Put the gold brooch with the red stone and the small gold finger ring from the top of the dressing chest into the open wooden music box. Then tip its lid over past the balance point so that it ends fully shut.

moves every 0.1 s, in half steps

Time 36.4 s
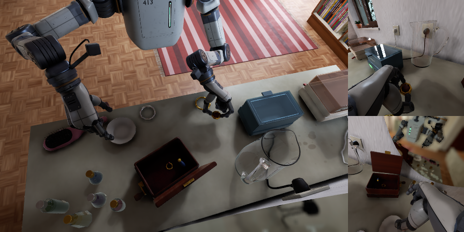C562 R465622310534593511521504402049t515503624i515591625m506543574r490540566l478539560e397605369 L550657335494582442406514531018t517476607i517431608m506455563r490458557l478458551e564658418

L477474473500534488500
L475478471502534488500
L473478471502536486500
L473478471500536486500
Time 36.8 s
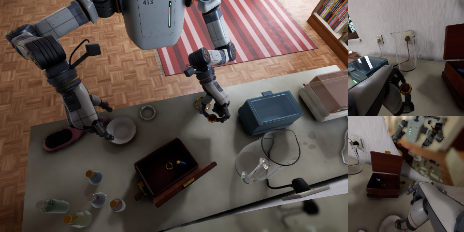C562 R465622310534593511521504402049t515503624i515591625m506543574r490540566l478539560e397605369 L544652329487583446419523554018t517476607i517431608m506455563r490457557l478458551e568653414

L475478471500536488500
L475480471502534488500
L473478471502534486500
L473478471500534488500t500497499
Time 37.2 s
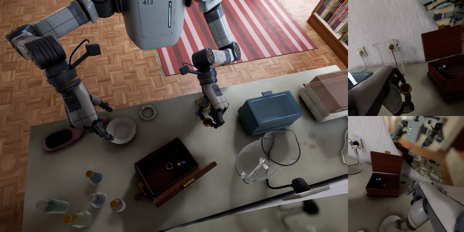C562 R465622310534593511521504402049t515503624i515591625m506543574r490540566l478539560e397605369 L538648323482585451438529573018t517476607i517431608m506455563r490457557l478458551e571649410

L473480471500536488500
L473480471502536486500e517470476
L473480471502534486500t500495498i501507497
L471482469500534488500t500494498i501508497
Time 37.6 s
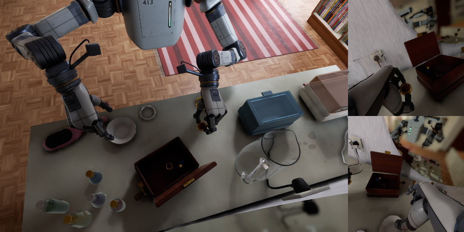C562 R465622310534593511521504402049t515503624i515591625m506543574r490540566l478539560e397605369 L533644317479588457463533587018t517477607i517431608m506455563r490457557l478458551e574643404

L469484469500536488500t500496498i501506497m500500499r500499499
L469482469500536488500r500500499
L469484471500534488500t500495498i501507497
L469486469502534486500t500496499i501506498
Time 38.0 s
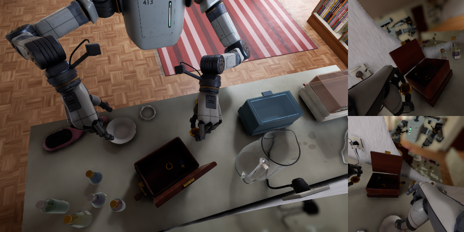C562 R465622310534593511521504402049t515503624i515591625m506543574r490540566l478539560e397605369 L526641310477590464491535593018t517477607i517431608m506455563r490457556l478458551e574637398

L467488467502534486500
L463490465500534488500t500495498i501507497
L459492463500534488500t500496498i501506498
L457494463500534486500t500495498i501507498
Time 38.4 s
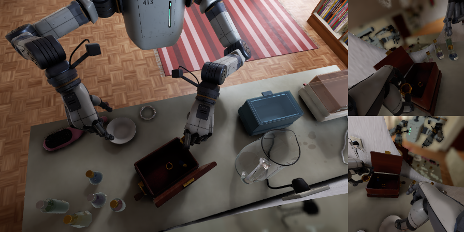C562 R465622310534593511521504402049t515503624i515591625m506543574r490540566l478539560e397605369 L517639303477593471519534592018t517477607i517431608m506455563r490457556l478458551e571630390

L457498463500536486500t500494498i501508497
L455502463500536486500t500493497i501509496
L455504463500534486500t501492497i502510496
L455506465500534486500t501491496i502511495
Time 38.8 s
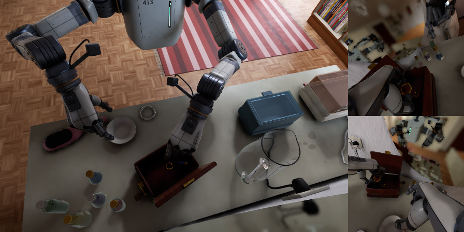C562 R465622310534593511521504402049t515503624i515591625m506543574r490540566l478539560e397605369 L508639295480595477546530584018t518477607i517432608m506455563r490457556l478458551e563623381

L459512465502534486500
L461522467502534486500
L469540475500524490500t500491497
L480556483498510496500
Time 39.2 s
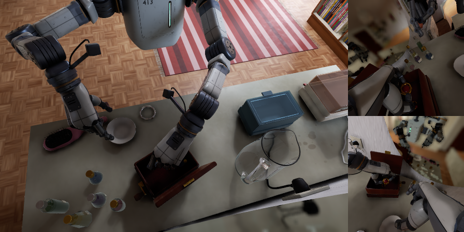C562 R465622310534593511521504402049t515503624i515591625m506543574r490540566l478539560e397605369 L500646289484597482564524573018t518477607i517432608m506455563r490457556l478458551e549616375

L492562490i502510495e486512500
L498558496500500500500t499494498i501507497r500499499l500500499e494512500
L502544498t499497499i501506498e496512502
L500534500t499497498r499500500e498510502
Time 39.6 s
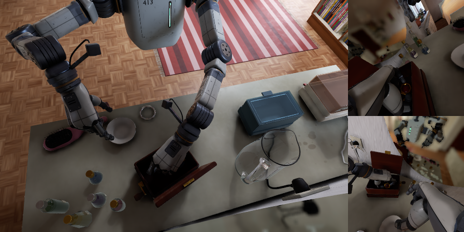C562 R465622310534593511521504402049t515503624i515591625m506543574r490540566l478539560e397605369 L499657288483597482565525572018t518477607i517432608m506455563r490457555l478458550e547619375

L500518500m500500501r500500501l501500501
hold
hold
hold
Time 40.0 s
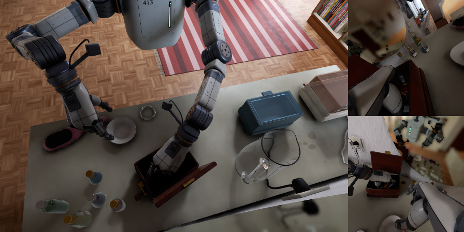C562 R465622310534593511521504402049t515503624i515591625m506543574r490540566l478539560e397605369 L499658288483597482565525572018t518477607i517432608m506455563r490457557l478458551e547619375

Lt500498499i501503499
Lt500501500i500499500
Lt500503500i500498500
Lt499505501i499495500
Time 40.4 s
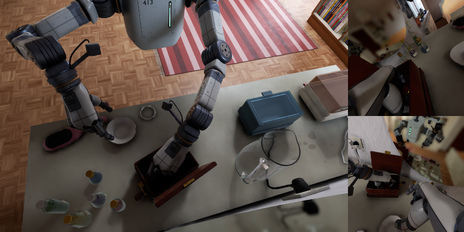C562 R465622310534593511521504402049t515503624i515591625m506543574r490540566l478539560e397605369 L499658288483597482565525572021t518479607i517430608m506455563r490457557l478458551e547619375

Lt499504500i499494500m500501503r500501502l500501501
Li499496499m500500506r500501503l501502505
Lm500500506r500502506l500501504
Lm500500506l500501502
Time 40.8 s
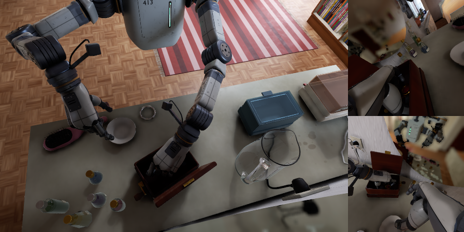C562 R465622310534593511521504402049t515503624i515591625m506543574r490540566l478539560e397605369 L499658288483597482565525572026t517482607i516425608m506456570r490459561l478460555e547619375

Lt500499500m500501505r500500503l500500502
Lr500500502
Lr500500502l500500502
Lm500500501l500500502
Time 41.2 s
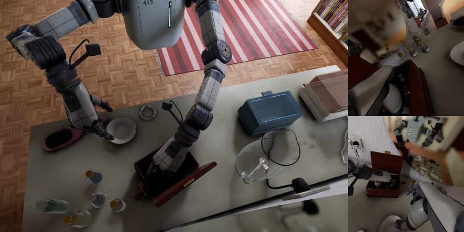C562 R465622310534593511521504402049t515503624i515591625m506543574r490540566l478539560e397605369 L499658288483597482565525572025t517481607i516425608m506457574r490459564l478460557e547619375

Lr500501502
L500488500t499508507i499490511
L500462500t499514515i499479518l500501501
L502432500500498502500t499525515i500475513
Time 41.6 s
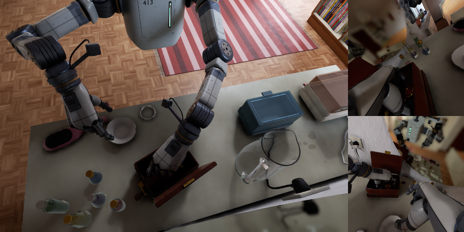C562 R465622310534593511521504402049t515503624i515591625m506543574r490540566l478539560e397605369 L499653288483597482564525572045t516492619i515407624m506457574r490460566l478460559e547618375

L504410502500492506500t498522508l501501501
L512410504500488510500t500515502i500491499
L520424505500488514500t500506500
L530442507500488512500t500503500
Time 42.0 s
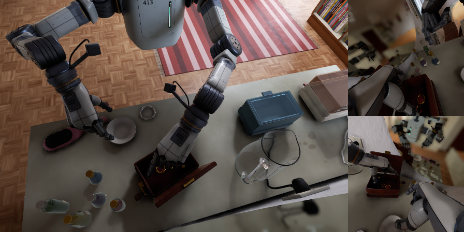C562 R465622310535593511521504402049t515503624i515591625m506543574r490540566l478539560e397605369 L502635289477595480556529577071t515511623i515394624m506457574r490460566l479461560e553613375

L538452511500488512500
L540460513500488512500
L540462513500488512500e544492515
L542464511502488510500e540490517
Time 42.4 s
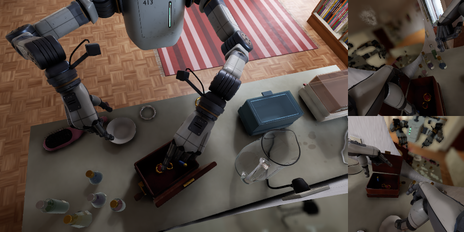C562 R465622310535593511521504402049t515503624i515591625m506543574r490540566l478539560e397605369 L511626291472593478546534582072t515512623i515394624m506457574r490460566l479461560e562612378

L542464511502488510500
L544464511500488512500
L548466509500488512500
L550470503500486512500
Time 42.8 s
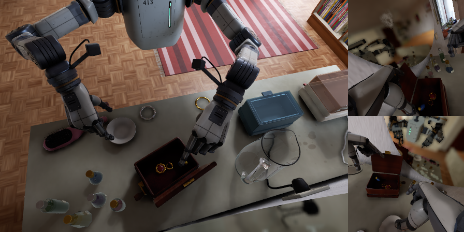C562 R465622310535593511521504402049t515503624i515591625m506543574r490540566l478539560e397605369 L521619293466591475535536586072t515512623i515394624m506457574r490460566l479461560e570611381

L552474499500482516500
L554482493501480520500
L556492484501476522500
L551506481501476522500
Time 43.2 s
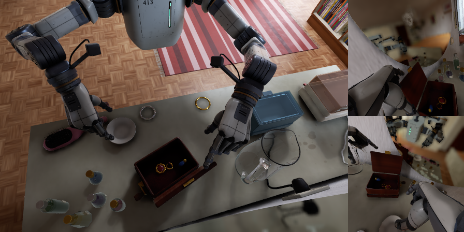C562 R465622310535593511521504402049t515503624i515591625m506543574r490540566l478539560e397605369 L532615291458585469515540591072t515512623i515394624m506457574r490460566l479461560e575612385

L545522481500480518500
L532534487500488512500
L514540494
L504534498500498500500
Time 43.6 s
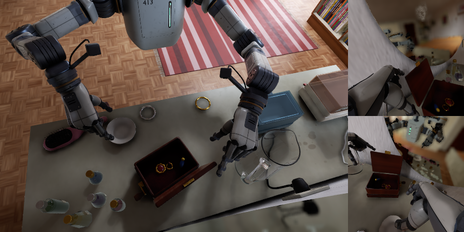C562 R465622310534593511521504402049t515503624i515591625m506543574r490540566l478539560e397605369 L537622288454582466505540591072t515512623i515394624m506457574r490460566l479461560e576617387

L500518500
L500504502500500500500
hold
hold
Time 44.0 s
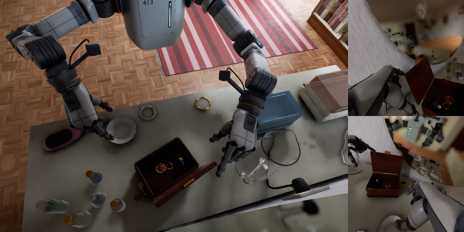C562 R465622310534593511521504402049t515503624i515591625m506543574r490540566l478539560e397605369 L537623289454582466504540591072t515512623i515394624m506457574r490460566l479461560e576618388

hold
hold
hold
hold
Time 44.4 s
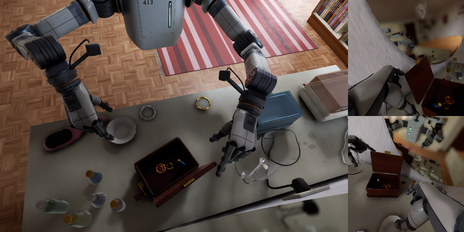C562 R465622310534593511521504402049t515503624i515591625m506543574r490540566l478539560e397605369 L537623289454582466504540591072t515512623i515394624m506457574r490460566l479461560e576618388

hold
hold
hold
hold
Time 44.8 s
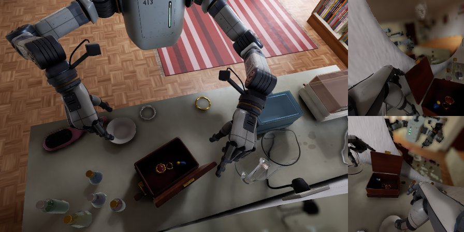C562 R465622310534593511521504402049t515503624i515591625m506543574r490540566l478539560e397605369 L537623289454582466504540591072t515512623i515394624m506457574r490460566l479461560e576618388

hold
hold
hold
hold
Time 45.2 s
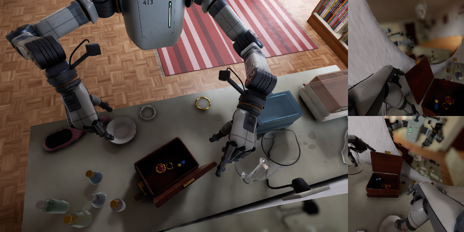C562 R465622310534593511521504402049t515503624i515591625m506543574r490540566l478539560e397605369 L537623289454582466504540591072t515512623i515394624m506457574r490460566l479461560e576618388

hold
hold
hold
hold
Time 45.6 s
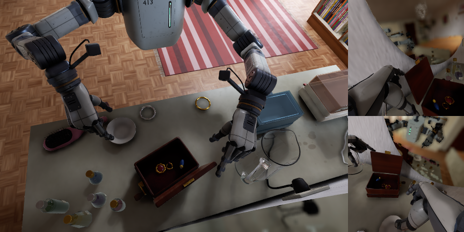C562 R465622310534593511521504402049t515503624i515591625m506543574r490540566l478539560e397605369 L537623289454582466504540591072t515512623i515394624m506457574r490460566l479461560e576618388

hold
hold
hold
hold
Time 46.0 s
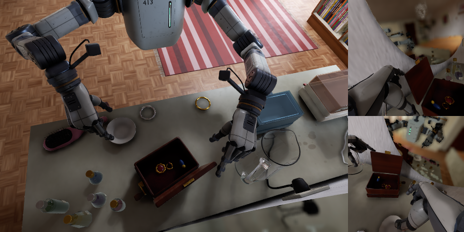C562 R465622310534593511521504402049t515503624i515591625m506543574r490540566l478539560e397605369 L537623289454582466504540591072t515512623i515394624m506457574r490460566l479461560e576618388

hold
L492496510
L483494522
L475496535
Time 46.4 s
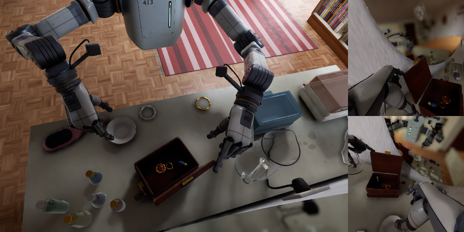C562 R465622310534593511521504402049t515503624i515591625m506543574r490540566l478539560e397605369 L535622292454582466504541591072t515512623i515394623m506457574r490460566l479461560e577619389

L471498545
L467502549e523510525
L467506549i500502501
L467510547
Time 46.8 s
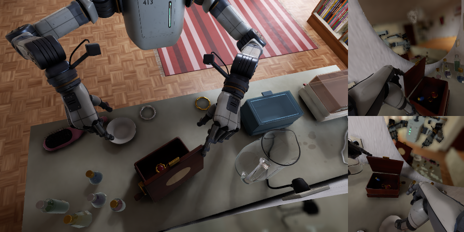C562 R465622310535593511521504402049t515503624i515591625m506543574r490540566l478539560e397605369 L528623302454582466504541591072t515512623i515394624m506457574r490460566l479461560e582622394

L469514545i500501500
L471516541
L475518535i500499500
L485512520
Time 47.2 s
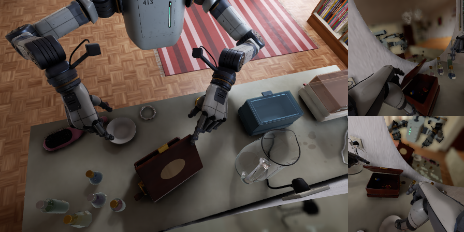C562 R465622310534593511521504402049t515503624i515591625m506543574r490540566l478539560e397605369 L522626310454582465504541591072t515512623i515394624m506457574r490460566l479461560e583626398

hold
hold
hold
L500500500
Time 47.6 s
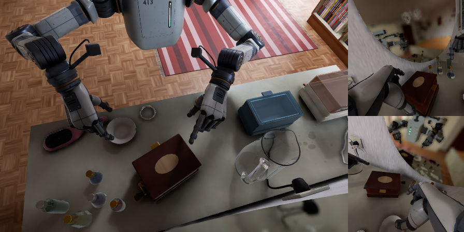C562 R465622310534593511521504402049t515503624i515591625m506543574r490540566l478539560e397605369 L522627311454582466504540591072t515512623i515394624m506457574r490460566l479461560e583626398

L502496506
L510488518
L519476529
L527464545
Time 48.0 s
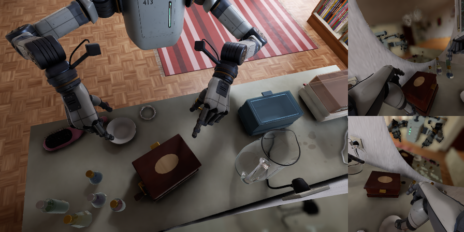C562 R465622310535593511521504402049t515503624i515591625m506543574r490540566l478539560e397605369 L525623315454582466504541591072t515512623i515394624m506457574r490460566l479461560e586625401

L534454555
L534452559
L529458551
L525468541
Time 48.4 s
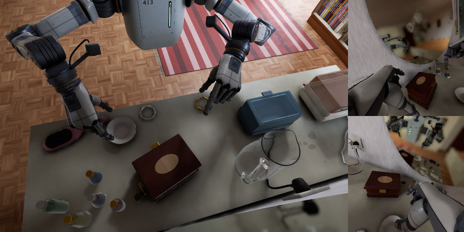C562 R465622310535593511521504402049t515503624i515591625m506543574r490540566l478539560e397605369 L531614327454582465504541591072t515512623i515394624m506457574r490460566l479461560e593620409

L517480526
L506490512
hold
hold
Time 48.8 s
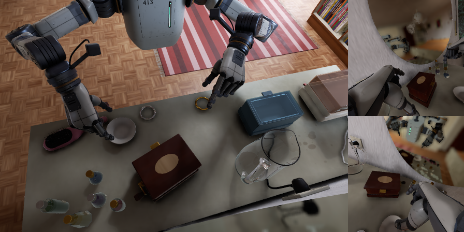C562 R465622310534593511521504402049t515503624i515591625m506543574r490540566l478539560e397605369 L533612330454582466504540591072t515512623i515394624m506457574r490460566l479461560e595619412

hold
L500500500
hold
hold
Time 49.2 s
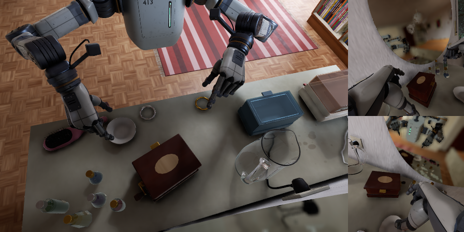C562 R465622310534593511521504402049t515503624i515591625m506543574r490540566l478539560e397605369 L533612330454582466504540591072t515512623i515394624m506457574r490460566l479461560e595619411

hold
hold
hold
hold
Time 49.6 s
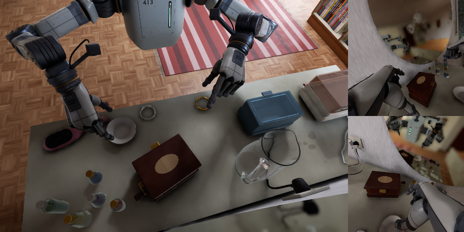C562 R465622310534593511521504402049t515503624i515591625m506543574r490540566l478539560e397605369 L533612330454582466504540591072t515512623i515394624m506457574r490460566l479461560e595619412

done
